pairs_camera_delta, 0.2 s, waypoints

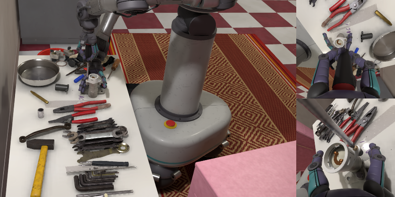R -193 -39 1386, -5 91 -42, -91 13 40, 83, tips 0 -49 96, 8 48 97, -8 48 97. L -204 -138 1328, -12 82 56, -96 -23 13, 7, tips 0 10 95, 8 -5 94, -8 -12 96. Camera 838, 11 -81 -58

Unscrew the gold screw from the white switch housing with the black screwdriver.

R: position x=+0 y=+0 z=+0 thumb thumb_x=+0 thumb_y=+0 thumb_z=+0 index index_x=+0 index_y=+0 index_z=+0 middle middle_x=+0 middle_y=+0 middle_z=+0 | L: position x=+0 y=+1 z=+1 rotation rx=+0.0 ry=-0.1 rz=-0.1 grip=-7 thumb thumb_x=+0 thumb_y=-21 thumb_z=-13 index index_x=+0 index_y=+8 index_z=-4 middle middle_x=+0 middle_y=+22 middle_z=-13
